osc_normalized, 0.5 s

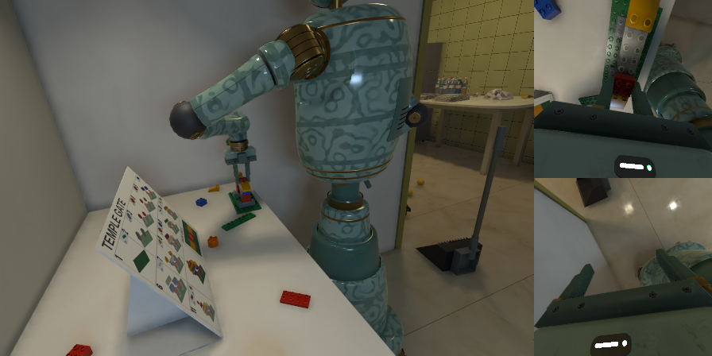R 25 -335 732, -33 -30 -89, -62 78 -3, 110. L 344 155 868, 1 0 -100, -62 -78 -1, 30. Base. Camera -290 874 1240, 55 -75 -37, -83 -56 -8

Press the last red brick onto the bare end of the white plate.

[0.000, 0.000, 0.000, 0.000, 0.000, 0.000, -1.00, -0.003, -0.001, 0.070, 0.000, 0.000, 0.000, 0.16, 0.000, 0.000, 0.000]
